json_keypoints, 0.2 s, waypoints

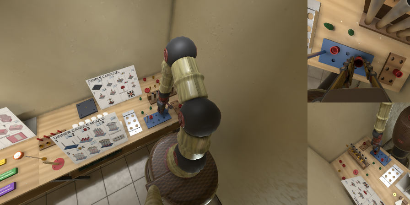R 440 -108 887, 1 0 -100, 38 -93 1, 30. Base. Camera 35 164 1853, 45 -22 -87, -43 -90 0
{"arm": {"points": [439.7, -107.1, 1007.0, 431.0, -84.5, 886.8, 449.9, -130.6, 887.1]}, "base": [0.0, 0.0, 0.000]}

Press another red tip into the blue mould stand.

{"arm": {"points": [440.4, -107.4, 985.1, 434.3, -90.5, 865.1, 448.3, -124.0, 865.1]}}
